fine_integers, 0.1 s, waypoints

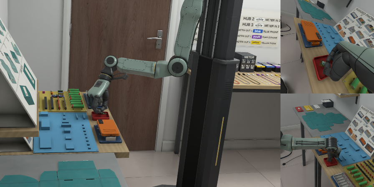R 455 -147 24, -5 11 -99, 92 40 0, 0, tips 22 45 129, 25 67 131, 8 54 76, -14 52 67. Camera 1319 1511 705, -53 -80 -29, -85 53 9
45546,-14721,2416,-16719,-25421,-975,0,2235,4543,12864,2454,6744,13057,804,5425,7554,-1356,5154,6748

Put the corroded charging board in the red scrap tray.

45652,-14583,1034,-16791,-25401,-997,28,2331,5121,12593,2574,6279,12821,806,5344,7620,-1352,5070,6802
